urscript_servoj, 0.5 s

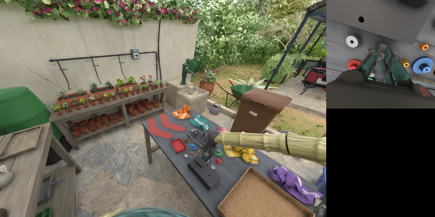R joints 98 10 53 93 97 55 -84, 700 92 29, 0 -1 -100, 30 95 -1, 14. Torso joints 741. Base. Camera 120 55 809, 65 51 -56, 62 -78 0
servoj([1.7025, 0.1783, 0.9314, 1.6258, 1.6945, 0.9593, -1.4694])
rq_move(222)
set_torso([0.741])
set_base([0.000, 0.000, 0.0000])

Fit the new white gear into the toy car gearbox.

servoj([1.7361, 0.1440, 0.9992, 1.5292, 1.7893, 1.0461, -1.5566])
rq_move(235)
